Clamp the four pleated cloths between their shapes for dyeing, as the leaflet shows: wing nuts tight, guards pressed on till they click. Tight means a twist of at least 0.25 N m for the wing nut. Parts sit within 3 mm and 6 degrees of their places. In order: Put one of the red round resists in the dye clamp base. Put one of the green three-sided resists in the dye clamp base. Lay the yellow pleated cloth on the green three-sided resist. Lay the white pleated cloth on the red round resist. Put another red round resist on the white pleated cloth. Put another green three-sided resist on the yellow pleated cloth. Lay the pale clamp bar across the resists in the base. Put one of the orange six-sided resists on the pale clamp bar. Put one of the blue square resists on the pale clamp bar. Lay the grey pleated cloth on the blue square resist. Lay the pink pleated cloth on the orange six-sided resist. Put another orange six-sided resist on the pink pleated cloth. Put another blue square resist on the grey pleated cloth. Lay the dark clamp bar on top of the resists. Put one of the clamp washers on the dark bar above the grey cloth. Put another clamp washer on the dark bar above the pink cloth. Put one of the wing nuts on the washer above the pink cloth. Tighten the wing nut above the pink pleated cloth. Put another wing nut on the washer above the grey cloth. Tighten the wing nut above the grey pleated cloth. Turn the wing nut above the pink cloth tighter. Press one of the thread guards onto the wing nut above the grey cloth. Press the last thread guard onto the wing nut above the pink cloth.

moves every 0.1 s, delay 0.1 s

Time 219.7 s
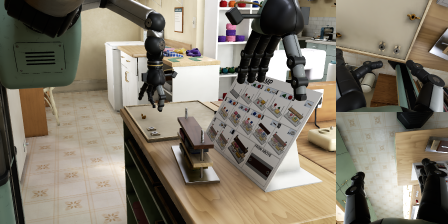C517 R552533398499600500470500595126t500425645i523574647m500574647r477574647e502454345 L490593563499600499538499407045t500538637i523397629m500475631r477398629e433490598

L493532512501507500500t500491494e497521502
L498523503t500492498e502515501
L499514500t500494500e503510501
L500505499t500495501
hold
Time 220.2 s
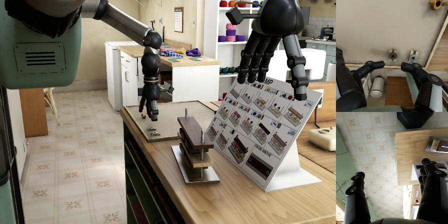C517 R552533398499600500470500595126t500425645i523574647m500574647r477574647e502454345 L487606568499600500529500404032t500527628i523397629m500477631r477398629e432497599

hold
hold
hold
hold
L500500499
L500500498
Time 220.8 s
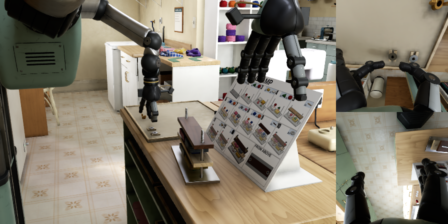C517 R552533398499600500470500595126t500425645i523574647m500574647r477574647e502454345 L487607567499600500529500404029t500524629i523397629m500477631r477398629e432497599

hold
hold
hold
L498505500
L497511501
L497516501
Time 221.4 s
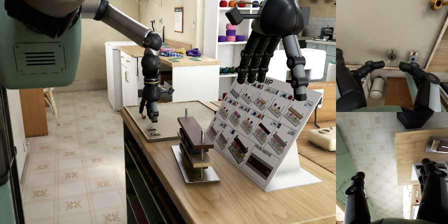C517 R552533398499600500470500595126t500425645i523574647m500574647r477574647e502454345 L487608567499600500529500404029t500524629i523397629m500477631r477398629e433498599

L499517500
L499513499
L499507500
L499503500
hold
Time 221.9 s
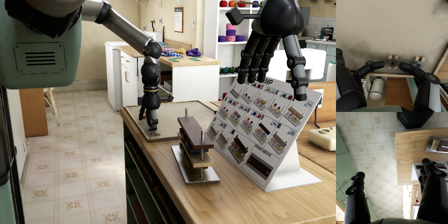C517 R552533398499600500470500595126t500425645i523574647m500574647r477574647e502454345 L487615567499600500529500404029t500524629i523397629m500477631r477398629e435500598

hold
hold
Lt500498500m500504500
Lt500497500m500505500
Lm500505500
Lt500496500m500505500
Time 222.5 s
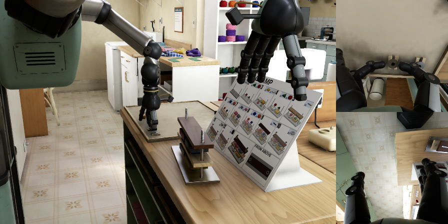C517 R552533398499600500470500595126t500425645i523574647m500574647r477574647e502454345 L487615567499600500529500404025t500523629i523397629m500480631r477398629e435501598

Lm500505500
Lt500496500m500505500
Lt500501499m500501499
Lt500499498i500502502m500504497r500501501
Lt500498498i500504504m500506497r500503503
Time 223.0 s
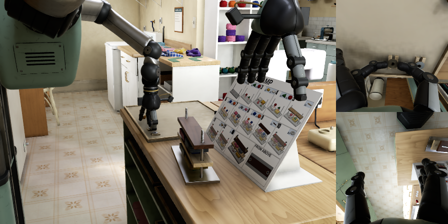C517 R552533398499600500470500595126t500425645i523574647m500574647r477574647e502454345 L487615567499600500529500404019t500520629i523397629m500484631r477398629e434500598

Li500506505m500504498r500506505
Lt500497499i500506505m500505499r500506505
Li500506505m500505498r500506505
Li500506505r500506505
Lt500496498i500507505r500507505
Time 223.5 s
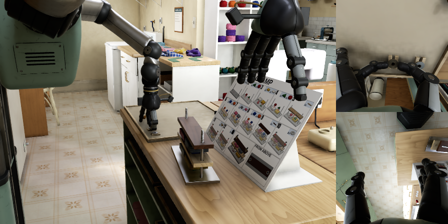C517 R552533398499600500470500595126t500425645i523574647m500574647r477574647e502454345 L487615567499600500529500404018t500521629i523404635m500485630r477404635e434500598

hold
L499495499i500502501r500506504
L499488499i500503502r500506504
L500476498i500504502
L501461495500498500500
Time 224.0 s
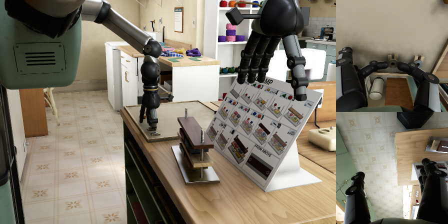C517 R552533398499600500470500595126t500425645i523574647m500574647r477574647e502454345 L487612567499600500529500404018t500521629i523411639m500485630r477413641e433499599

L504453485500494500500
L510453471500489500500i500504502e516480496
L516459458500484500500
L520471450500481501500
L521481445500479501500e554486480
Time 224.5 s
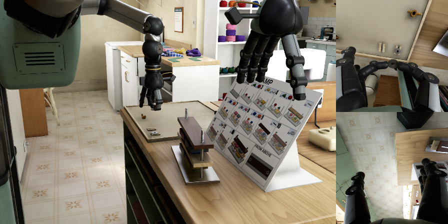C517 R552533398499600500470500595126t500425645i523574647m500574647r477574647e502454345 L493588550500600500550500413018t500520629i523417643m500485630r477415642e443490596

L522485442500478500500e559480471
L521486443500477500500e555482468
L521485442500477500500e553479462
L521485444499478500500e548481458
L521486444499477500500e543485457
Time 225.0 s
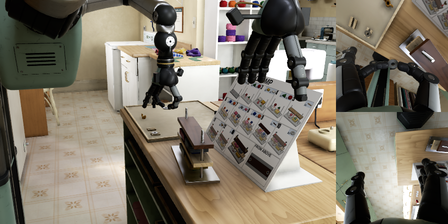C517 R552533398499600500470500595126t500425645i523574647m500574647r477574647e502454345 L504581522500600501578501438018t500520629i523417643m500485630r477415642e472479577

L521486443500477499500e540483452
L521486443500477499500e536485449
L522486444499478500500e531493451
L522486443499477500500e527493448
L521486444499477500500e522488445
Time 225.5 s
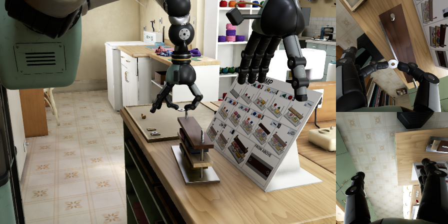C517 R552534398499600500470500595126t500425645i523574647m500574647r477574647e502454345 L518573488499600501598501481018t500520629i523417643m500485630r477415642e490472550

L520485445500478499500e518492446
L518490451500481499500e515501453
L514500459499484500500
L509507475499489499500
L503511490
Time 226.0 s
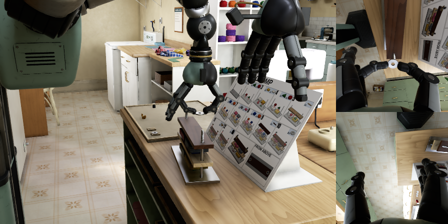C517 R552534398499600500470500595126t500425645i523574647m500574647r477574647e502453345 L526571465499600501599501512018t500520629i523417643m500485630r477415642e498473527

L500509499
hold
hold
hold
hold
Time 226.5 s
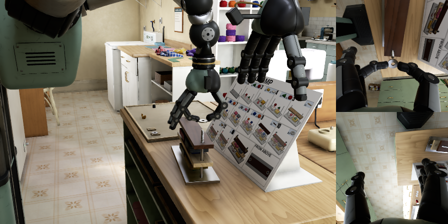C517 R552533398499600500470500595126t500425645i523574647m500574647r477574647e502453345 L527574463500600501599500514018t500520629i523417643m500485630r477415642e498474526

hold
L498500502
hold
hold
hold
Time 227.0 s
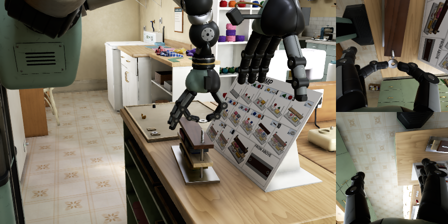C517 R552533398499600500470500595126t500425645i523574647m500574647r477574647e502453345 L527574464500600501599500514018t500520629i523417643m500485630r477415642e498474526

hold
L499503501
L499507502
L499508502
L499508501
L498506501
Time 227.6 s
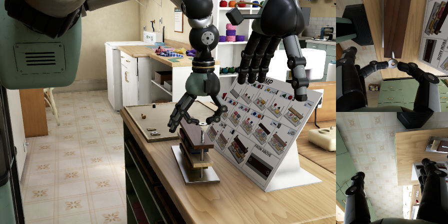C517 R552533398499600500470500595126t500425645i523574647m500574647r477574647e502453345 L527577464500600501599500514018t500520629i523417643m500485630r477415642e499477526

L498505501
L499504501
L499503500
L499502500
L498502501
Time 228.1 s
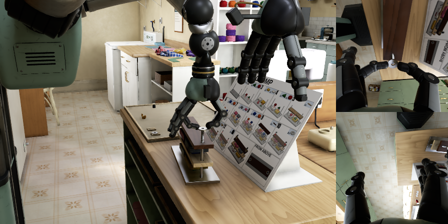C517 R552533398499600500470500595126t500425645i523574647m500574647r477574647e502453345 L527580464500600501599500514018t500520629i523417643m500485630r477415642e499478526

hold
L499500501
L499500501
hold
hold
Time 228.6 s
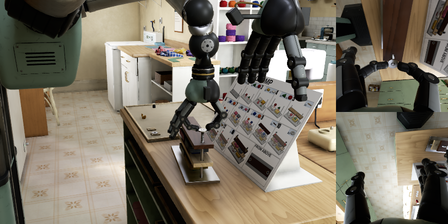C517 R552533398499600500470500595126t500425645i523574647m500574647r477574647e502453345 L527581464500600501599500514018t500520629i523417643m500485630r477415642e499479526

hold
L499503500
L499507500
L498511500
L498513501
L498513501
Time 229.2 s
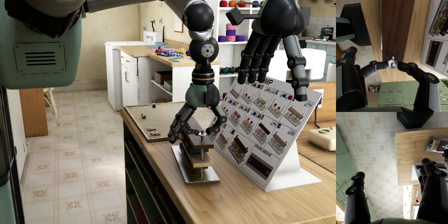C517 R552533398499600500470500595126t500425645i523574647m500574647r477574647e502453345 L527585464500600501599500514018t500520629i523417643m500485630r477415642e500482525

L499510501500500500500
L499508501
L498505500
hold
hold
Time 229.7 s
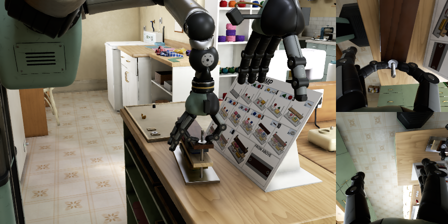C517 R552533398499600500470500595126t500425645i523574647m500574647r477574647e502453345 L527589464500600501599500514018t500520629i523417643m500485630r477415642e500484524

L499499501
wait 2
Lt500497499m500504499
Lt500499500m500501500
Lt500501500m500499500
hold
Lt500502500m500498500
Lt500503500i500495497m500496500r500496497
Lt500502500i500488493m500495500r500489493
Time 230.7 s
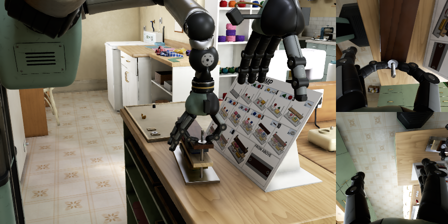C517 R552533398499600500470500595126t500425645i523574647m500574647r477574647e502453345 L527589464500600501599500514021t500522629i523417643m500483631r477415642e500484525

Lt500501500i500485490r500488492
Li500487491r500488491
Lt500499500i500491493
Li500494495
Lr500495495
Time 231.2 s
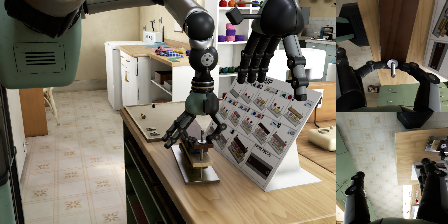C517 R552533398499600500470500595126t500425645i523574647m500574647r477574647e502453345 L527589464500600501599500514025t500522629i523400631m500479631r477403634e500484525

Li500498498
Lr500494495
hold
L499498500t500502500m500498500r500497498
L499492500r500497497
L498484501
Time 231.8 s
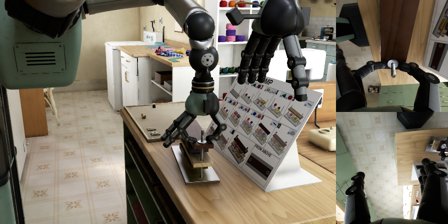C517 R552533398499600500470500595126t500425645i523574647m500574647r477574647e502453345 L527589464500600501599500514026t500523629i523398629m500479631r477399631e500484525

L498470501
L497459503500498500500r500499499e494474503
L492459516500491500500e490471516
L486469531500484500500e486472529
L481487545500476500500e485485541
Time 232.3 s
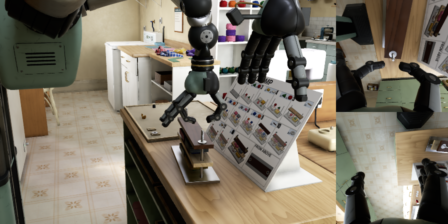C517 R552534398499600500470500595126t500425645i523574647m500574647r477574647e502454345 L525572468500600501597499523029t500524629i523398629m500478631r477397629e496470533

L478503553500471501500e485502548
L476512555500470501500e483511551
L476512555500470500500e479511549
L476511554500470500500e475511548
L476512555500469500500e471512547
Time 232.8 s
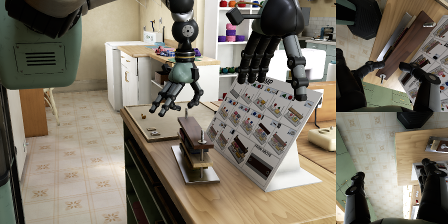C517 R552534398499600500470500595126t500425645i523574647m500574647r477574647e502454345 L513575499500600501567500574029t500524629i523398629m500478631r477397629e484474561

L476513554500470500500e467513546
L476514554500470500500e464515543
L477515554500470500500e460514541
L477516554500470500500e458514536
L477518553500471500500e455516534
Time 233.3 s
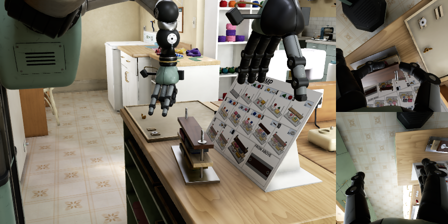C517 R552533398499600500470500595126t500425645i523574647m500574647r477574647e502454345 L502582525500600500523500597029t500524629i523398629m500478631r477397629e463481584

L477521551500471500500e456518528
L479527547500474500500e459523523
L483532540500478500500e468525516
L488534527501485500500
L493533514501492500500
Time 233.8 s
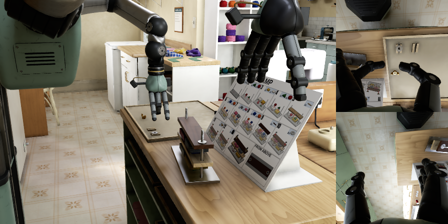C517 R552533398499600500470500595126t500425645i523574647m500574647r477574647e502453345 L492596550499600500475500597029t500524629i523398629m500478631r477397629e444492595

L497525504
L500515500
L500506499
hold
hold
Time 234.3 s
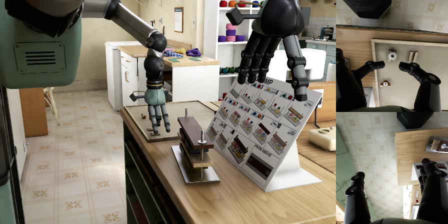C517 R552533398499600500470500595126t500425645i523574647m500574647r477574647e502453345 L491606552499600500471499596029t500524629i523398629m500478631r477397629e445496595

hold
hold
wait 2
L500499499
hold
L499499500500499500500
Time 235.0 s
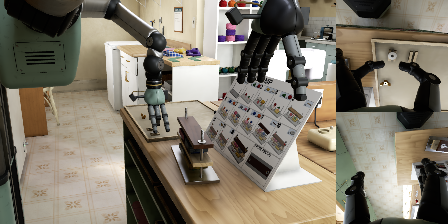C517 R552533398499600500470500595126t500425645i523574647m500574647r477574647e502453345 L491606552500600500471500596029t500524629i523398629m500478631r477397629e445496595

hold
hold
L499506500
L499513500
L499517500
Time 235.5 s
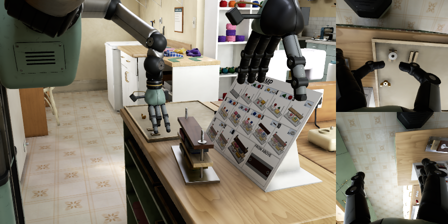C517 R552533398499600500470500595126t500425645i523574647m500574647r477574647e502453345 L491608552499600500470500596029t500524629i523398629m500478631r477397629e446498595

L500518500
L499514500
L499508500
hold
hold
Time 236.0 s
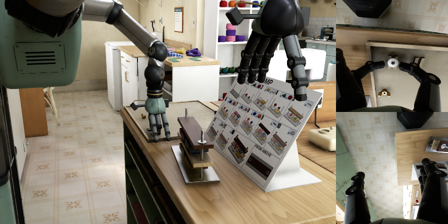C517 R552533398499600500470500595126t500425645i523574647m500574647r477574647e502453345 L491615552499600500471500596029t500524629i523398629m500478631r477397629e447501594

L499500500
hold
hold
hold
Lt500496500m500504500
Lt500495500m500505500
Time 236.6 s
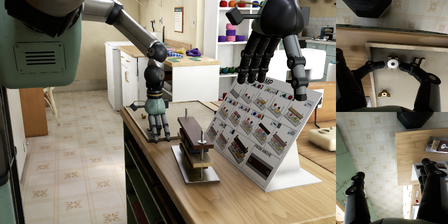C517 R552533398499600500470500595126t500425645i523574647m500574647r477574647e502453345 L491615552499600500471500596028t500524629i523398629m500478631r477397629e447501594

Lm500505500
Lt500496500m500505500
Lm500505500
Lt500502500m500505500
Lt500501499i500501501m500503498r500501501
Lt500499498i500506505m500505497r500506505
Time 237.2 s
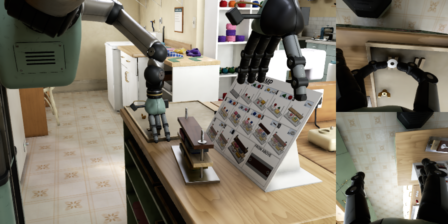C517 R552533398499600500470500595126t500425645i523574647m500574647r477574647e502453345 L491615552499600500471500596018t500520629i523398629m500484631r477397629e447501594

Lt500497498m500503497
Lt500495499i500506505m500504499r500506505
Li500506505r500506505
Li500506505r500506505
Lt500496498i500507505r500507505
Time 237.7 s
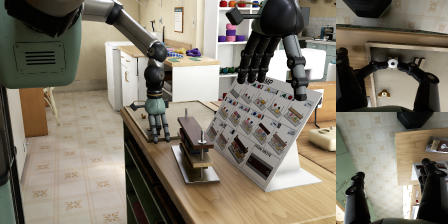C517 R552533398499600500470500595126t500425645i523574647m500574647r477574647e502453345 L491615552499600500471499596018t500520629i523405635m500485630r477405635e447501594

L499496499
L499490499i500502501m500505498
L500478499499501500500i500502501r500503502e497487502
L501464498499503500500i500503502r500504502e495481502
L505455493500509500500e501477499
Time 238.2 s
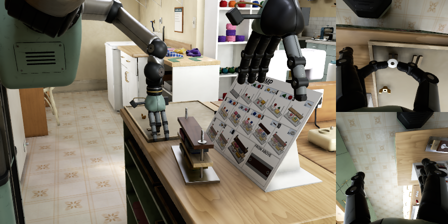C517 R552533398499600500470500595126t500425645i523574647m500574647r477574647e502453345 L491609552500600499472500596018t500520629i523411640m500484631r477411640e445496595

L511450485500518500500
L517453479500526500500r500503501
L521460474501532500500
L523467471501536500500
L524473471500537500500e533479478
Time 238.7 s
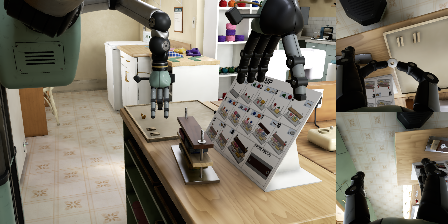C517 R552533398499600500470500595126t500425645i523574647m500574647r477574647e502453345 L500585542500600500515500599018t500520629i523414642m500484631r477417642e455484590

L524477471500537500500e531481478
L523478472500536500500e530481475
L522478472500535500500
L522479472500535500500e525478473
L520485475500531500500e522477472
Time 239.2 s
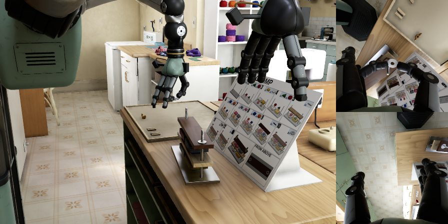C517 R552533398499600500470500595126t500425645i523574647m500574647r477574647e502454345 L513573526500600500575500567018t500520629i523414642m500484631r477417642e470472577

L516496481500525500500e518487478
L510504487499517500500e514498485
L504509495499508500500
L500508500
hold
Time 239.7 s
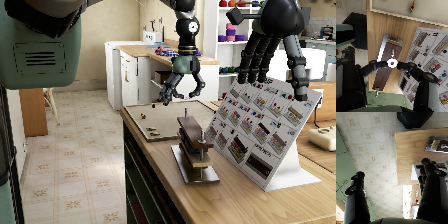C517 R552534398499600500470500595126t500425645i523574647m500574647r477574647e502454345 L519573519499600500592501539018t500520629i523414642m500484631r477417642e476470570

L498500501
hold
hold
hold
hold
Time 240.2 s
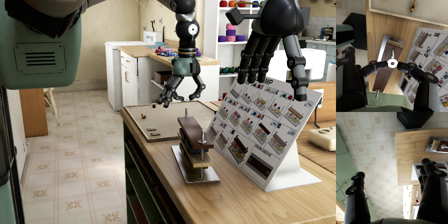C517 R552533398499600500470500595126t500425645i523574647m500574647r477574647e502454345 L519573519499600500592501539018t500520629i523414642m500484631r477417642e475470570

L498500501
hold
hold
hold
L499504500
L500508500
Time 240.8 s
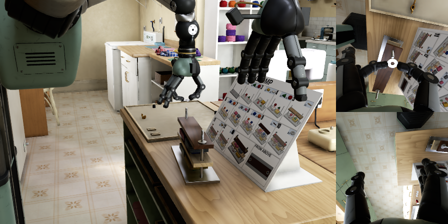C517 R552533398499600500470500595126t500425645i523574647m500574647r477574647e502454345 L519574519499600500592501539018t500520629i523414642m500484631r477417642e476471570

L500510500
L499508500
L498507500
L498505501
L498504501
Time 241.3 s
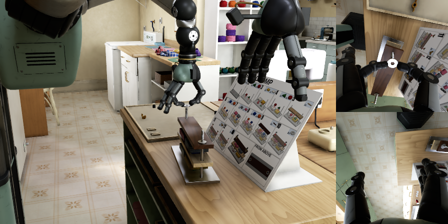C517 R552533398499600500470500595126t500425645i523574647m500574647r477574647e502454345 L519579519499600500592501539018t500520629i523414642m500484631r477417642e477473570

L499503501
L499502501
L499502500
hold
L498501501
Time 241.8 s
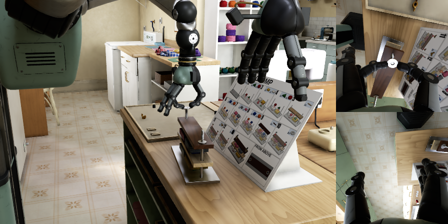C517 R552533398499600500470500595126t500425645i523574647m500574647r477574647e502454345 L519580519499600500592501539018t500520629i523414642m500484631r477417642e477474570

hold
hold
hold
L499503500
L499507499
L499511499
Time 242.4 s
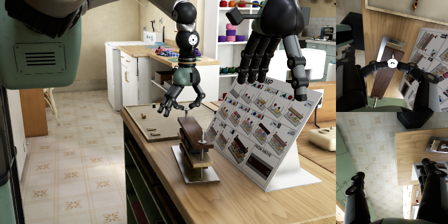C517 R552533398499600500470500595126t500425645i523574647m500574647r477574647e502454345 L519583519499600500592501539018t500520629i523414642m500484631r477417642e478476570

L499513500
L499513501
L499511500t500497499m500506496r500501501
L499508500
L499504500
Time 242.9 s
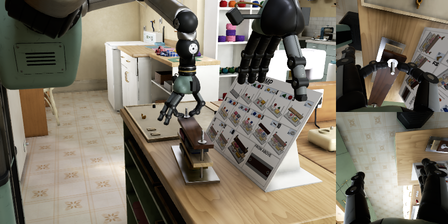C517 R552533398499600500470500595126t500425645i523574647m500574647r477574647e502454345 L519589519499600500592501539018t500520629i523414642m500485630r477418643e480480569

hold
L499500500
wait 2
Lt500498499m500503499
Lt500500501m500501500
Lt500501500m500499500
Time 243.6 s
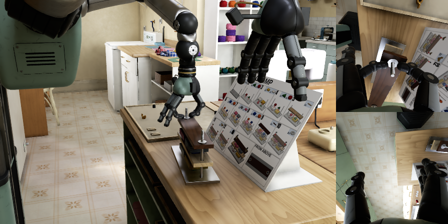C517 R552533398499600500470500595126t500425645i523574647m500574647r477574647e502454345 L519589519499600500592501539018t500520629i523414642m500485630r477418643e480480569

hold
Lt500502500m500498500
Lt500503500i500496498m500496500r500495497
Lt500502500i500491493r500488493
hold
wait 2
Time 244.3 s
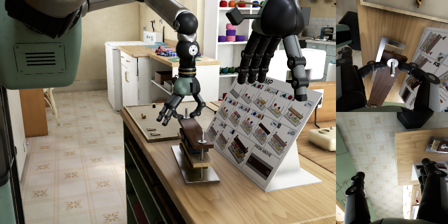C517 R552533398499600500470500595126t500425645i523574647m500574647r477574647e502454345 L520589518499600500592501539024t500522629i523407636m500480630r477408637e480480569

Li500499500
hold
hold
Li500498498r500497497
hold
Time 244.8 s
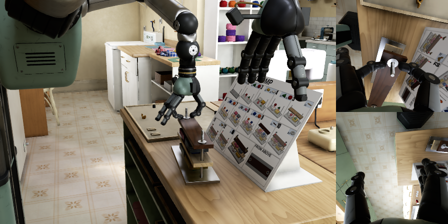C517 R552533398499600500470500595126t500425645i523574647m500574647r477574647e502454345 L520589518499600500592501539025t500523629i523404635m500480630r477406636e480480569

L499497501
L499491501r500498499
L498481500i500497498r500497498
L498470500i500496497r500496497e494481500
L499465500m500499500r500496497e493477499
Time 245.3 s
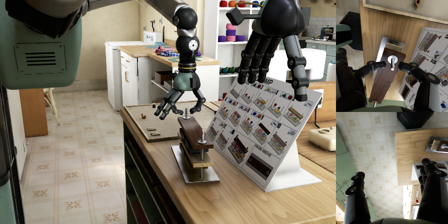C517 R552533398499600500470500595126t500425645i523574647m500574647r477574647e502454345 L520580519500600500592501539025t500523629i523400631m500480630r477401632e478475570

L498466500i500498498r500496497
L498473500
L499482501r500499499
L499491501t500499500i500499499
hold
